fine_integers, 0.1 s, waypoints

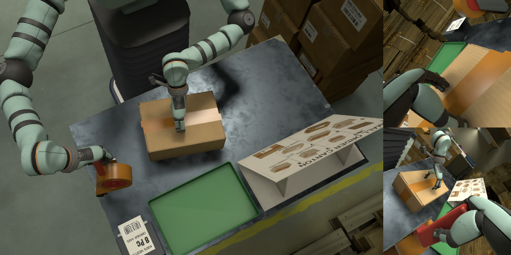R 537 -352 1086, 3 1 -100, 9 100 1, 15, tips 17 26 104, 15 55 105, 3 52 104. L 457 -70 916, 1 0 -100, -96 28 -1, 64, tips 13 -1 105, 18 -77 105, 3 -77 105. Base. Camera 912 -281 2092, -32 19 -93, 46 89 2
53652,-35174,108622,1347,31093,203,1459,1746,2645,10400,1545,5507,10495,348,5221,10448,45654,-7009,91615,-18804,25067,-100,6363,1263,-95,10476,1804,-7744,10524,340,-7691,10517,0,0,0

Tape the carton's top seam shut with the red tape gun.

51159,-33109,113544,1538,31359,2149,0,1480,5854,8695,1682,3091,9468,404,4262,10006,45560,-6958,90745,-18998,24997,26,4848,1369,-812,10509,1810,-7754,10521,344,-7808,10619,34,-8,-5
